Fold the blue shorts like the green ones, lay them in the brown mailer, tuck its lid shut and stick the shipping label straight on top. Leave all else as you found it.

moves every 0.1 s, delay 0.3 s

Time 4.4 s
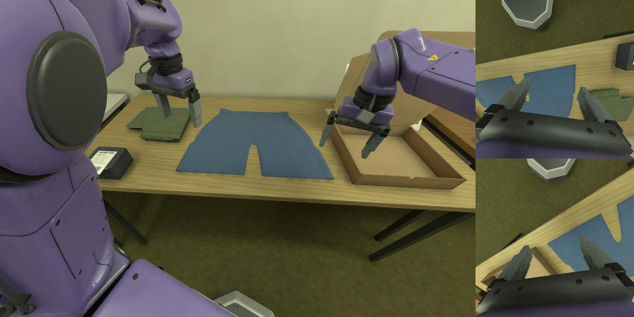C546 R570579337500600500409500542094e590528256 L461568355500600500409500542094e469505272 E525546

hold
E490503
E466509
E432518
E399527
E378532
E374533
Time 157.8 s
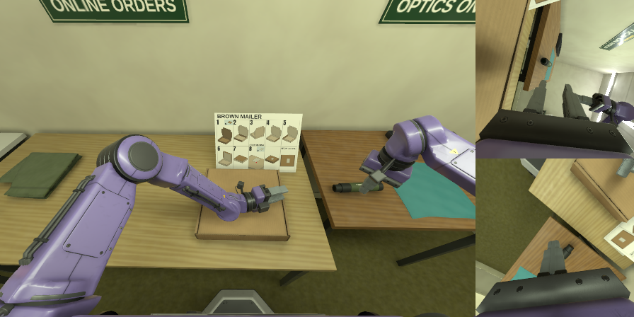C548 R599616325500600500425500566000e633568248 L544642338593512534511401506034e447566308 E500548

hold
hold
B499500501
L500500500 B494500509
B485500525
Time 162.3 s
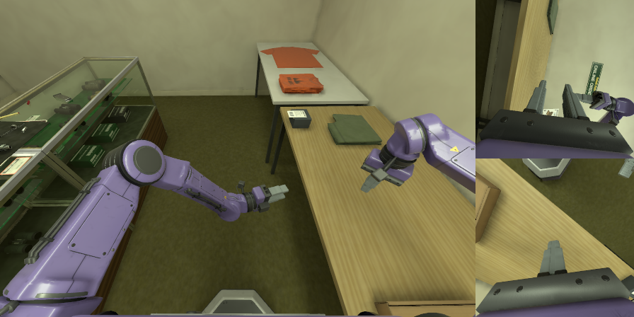C548 R600616325501600499425501566000e633567250 L545642339593511534510401504034e447567308 E500548

B507500500
B515500499
B523500500
B531500501
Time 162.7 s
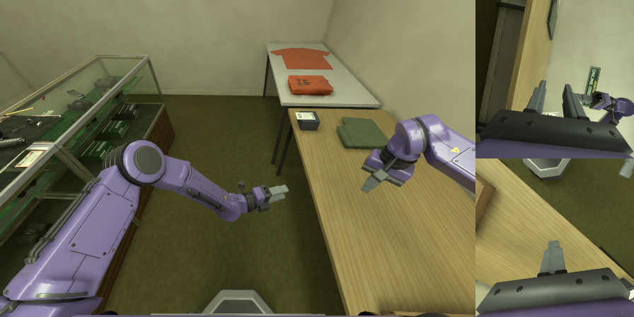C548 R600616325500600500425501566000e633568249 L545642339593510534510401503034e448567309 E500548

B538500502
R500500502 B544500502
B549500502
L500500501 B555500501
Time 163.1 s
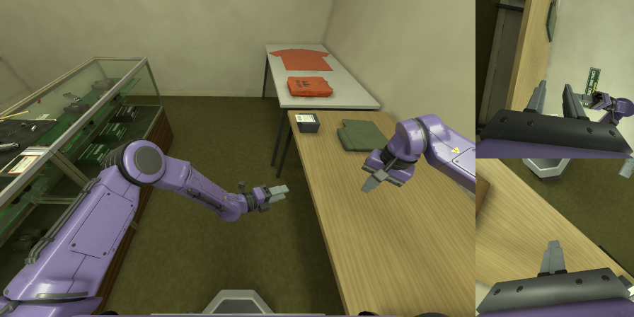C548 R600616325500600500425500566000e633568251 L545642339593510534510401503034e448567311 E500548

B560500501
B565500501
B568500500
B571500500
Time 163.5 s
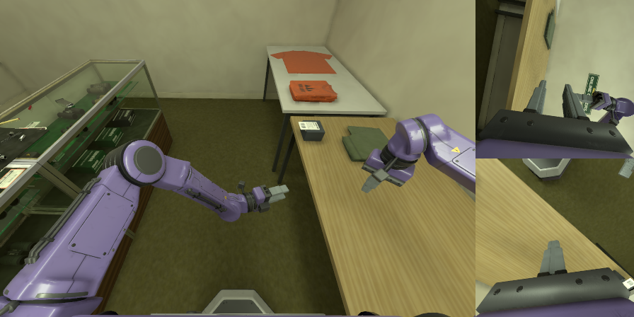C548 R600616325500600500425500566000e633568253 L545642339593510534510401503034e448567312 E500548

B572500500
B574500500
B574500500
B574500500
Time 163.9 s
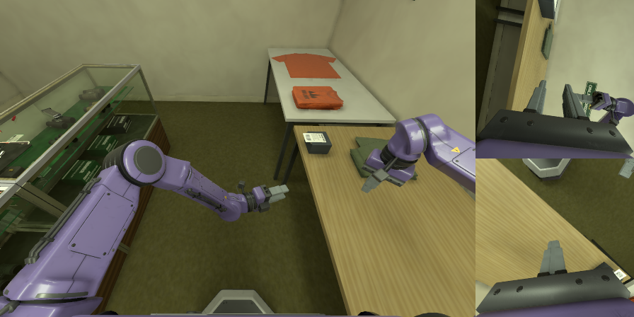C548 R600616325500600500425501566000e633567248 L545642339593511534510401504034e448567308 E500548

B572500500
B570500500
B567500500
B564500500
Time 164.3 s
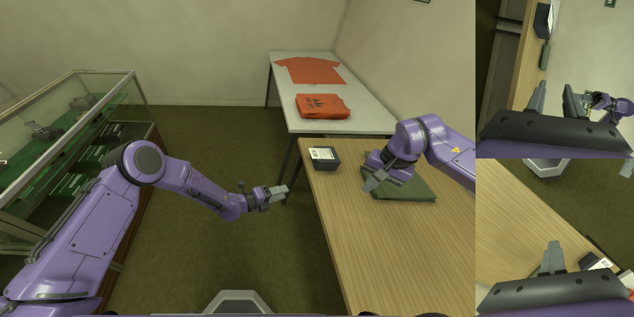C548 R600616325500600499425501566000e633567248 L545642338593511534510401504034e448567308 E500548

B559500500
B554500500
B548500500
B542500500
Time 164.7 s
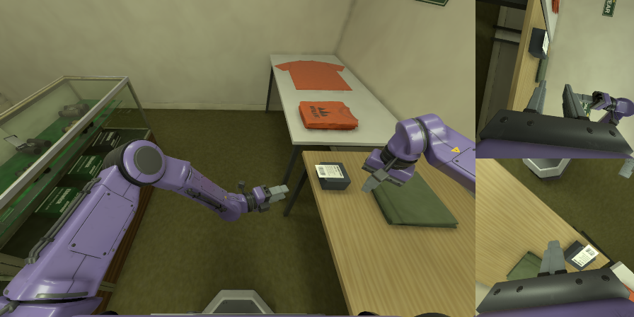C548 R600616325500600499425501566000e633567248 L545642338593511534510401504034e448567308 E500548

B536500500
B529500500
B521500500
B513500500
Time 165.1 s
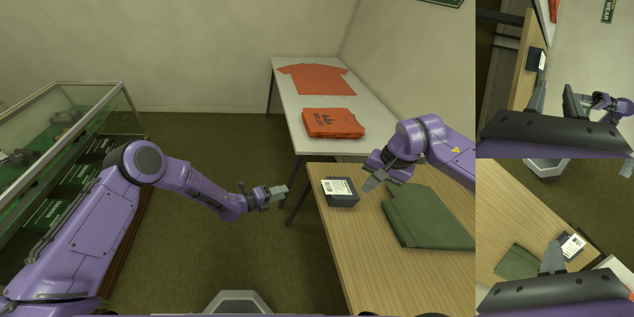C548 R600616325500600499425501566000e633567250 L545642338593511534510401504034e448567309 E500548

B506500499
B507500491
B515500477
R501501500500501500500 L501500500500501500500 B527499459
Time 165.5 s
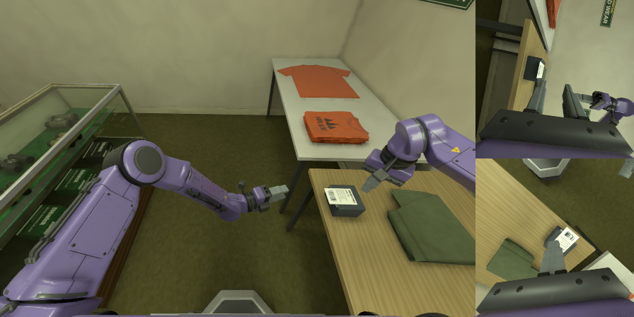C548 R600616325500600499425501566000e633567248 L545642338593511534510401504034e448567307 E500548

B537498446
R503503504 L503503505 B544498437
B548497433
L501500499 B548497432
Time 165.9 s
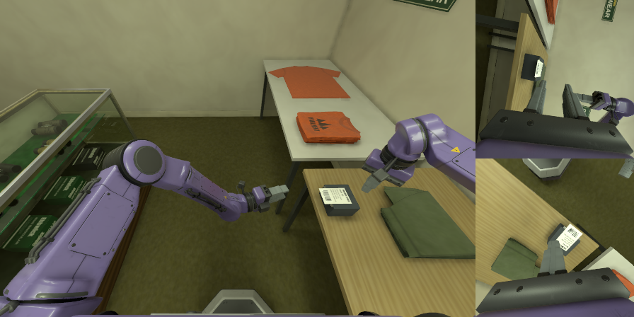C548 R600616325501600500425501566000e634568249 L545642339594510534510401503034e448567309 E500548

B544497437
B537498448
B527499461
B515499478
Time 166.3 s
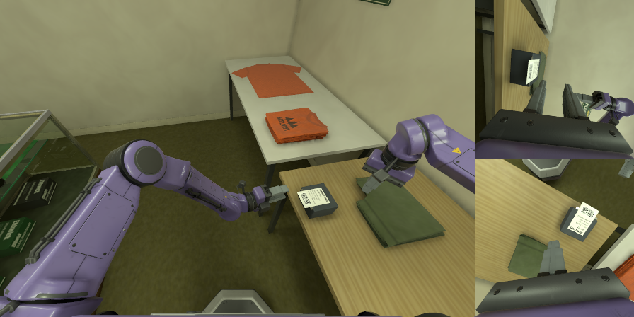C548 R600616325500600499425501566000e633568248 L545642338594511533510401503034e448567308 E500548

R498498498 L498498498
R497497497 L497498497
hold
hold
